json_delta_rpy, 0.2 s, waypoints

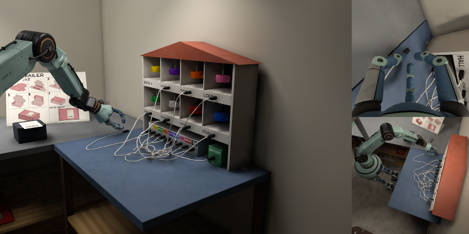R 639 360 47, 79 1 -62, 32 -86 39, 21, tips 0 -19 147, 16 9 146, -16 9 146. Base. Camera -17 -975 454, 58 78 -24, 80 -59 1

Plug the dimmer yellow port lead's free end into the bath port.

{"arm": {"position": {"x": 19.2, "y": 2.8, "z": -11.9}, "rotation": {"roll": 0.2, "pitch": -1.2, "yaw": 0.1}, "grip": 0.16, "thumb": {"thumb_x": 0.0, "thumb_y": -0.5, "thumb_z": -0.3}, "index": {"index_x": 0.2, "index_y": 0.3, "index_z": 0.1}, "middle": {"middle_x": -0.5, "middle_y": 0.8, "middle_z": 0.3}}, "base": {"forward": 0.2, "left": 0.1, "turn_left": 0.0}}
